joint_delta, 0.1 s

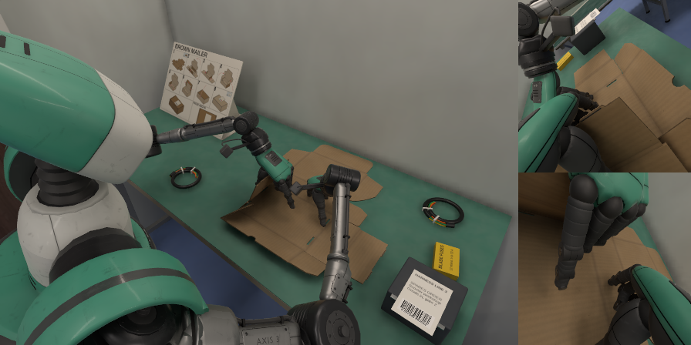R joints 66 20 -53 79 66 -69 -25, 586 8 12, 1 0 -100, 40 92 0, 73, tips 14 -14 122, 14 105 124, 6 44 74, -10 40 66, -21 39 60. L joints 62 43 -50 106 81 -74 -24, 493 77 57, -1 0 -100, -29 96 1, 70, tips 14 11 122, 15 -105 124, 6 -44 74, -10 -40 66, -21 -39 60. Torso joints 187. Base. Camera 116 -441 668, 42 65 -63, 82 -57 -5

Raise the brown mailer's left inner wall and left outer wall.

R494496495486498505492498t501503501i501500500m500500500r500500500l500500500 L508511526502534488500497t501496501i500501500m500500500r500500500l501500500 T499 B500500500
